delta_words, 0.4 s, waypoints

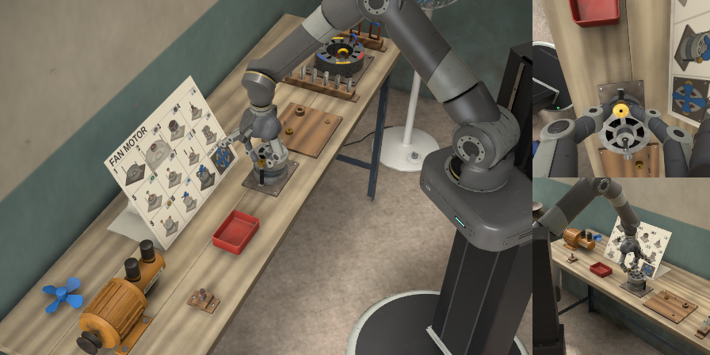R -20 1330 1514, 0 100 0, -81 0 59, 28, tips 0 -27 176, 30 123 158, 0 25 179, -30 124 158. Base. Camera 1442, 0 68 73, 100 1 0

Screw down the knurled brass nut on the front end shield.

R near 1 ccw 21 close 21t500504500i500501499m500494499r500501499 B500500500
